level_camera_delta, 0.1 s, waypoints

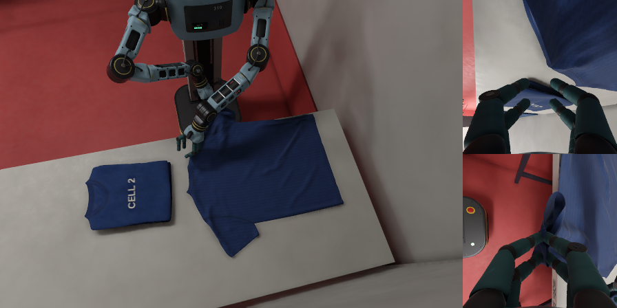R -18 1301 764, 39 84 -36, 20 -47 -86, 0, tips 18 -2 130, 19 10 132, -19 14 130, -19 -1 130. L -137 1285 533, -42 79 -45, 74 0 -68, 30, tips 19 23 131, 19 -23 131, -19 -24 131, -19 23 131. Base. Camera 1362, 5 93 38, 100 -5 0

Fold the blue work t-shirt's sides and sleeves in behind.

R500500500500501502500t501524484i500461472m500466479r500532474 L537464510507504493501t500500500i500500500m500500500r500500500 B500500500
